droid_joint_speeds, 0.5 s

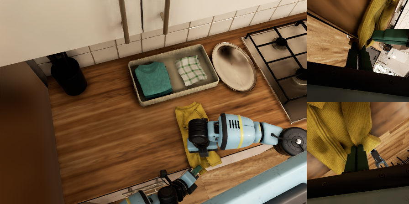R joints 132 4 -102 75 114 -101 87, 479 -16 940, -26 -24 -94, -25 -92 30, 2. L joints 118 52 -104 136 -145 28 -40, 431 35 922, 38 -79 -49, 22 -44 87, 5. Torso joints 367. Base. Camera 330 266 1944, 40 -13 -91, -29 -96 1

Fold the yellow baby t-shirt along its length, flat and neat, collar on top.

[0.00, -0.01, -0.01, 0.03, -0.02, 0.01, 0.01, 1.00, 0.00, 0.00, 0.00, 0.00, 0.00, 0.00, 0.00, 0.98, 0.000, 0.000, 0.000, 0.000]
